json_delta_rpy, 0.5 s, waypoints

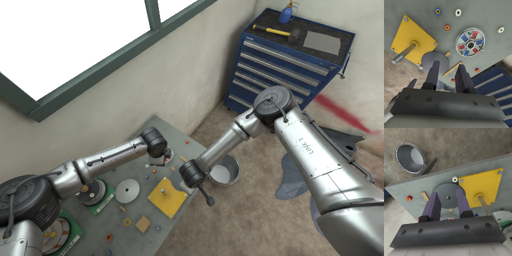R 362 -93 98, -1 0 -100, -45 90 0, 35. L 505 -9 153, 0 0 -100, 89 -46 0, 36. Base. Head -24 59. Camera 222 -28 824, 47 -21 -85, -41 -91 0

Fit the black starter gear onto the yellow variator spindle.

{"right": {"position": {"x": -6.6, "y": -15.3, "z": -31.7}, "rotation": {"roll": -0.1, "pitch": -0.2, "yaw": 2.3}}, "left": {"position": {"x": -3.5, "y": -14.8, "z": -70.9}, "rotation": {"roll": 0.0, "pitch": 0.2, "yaw": -21.0}}, "base": {"forward": -0.1, "left": -0.1, "turn_left": 0.0}}
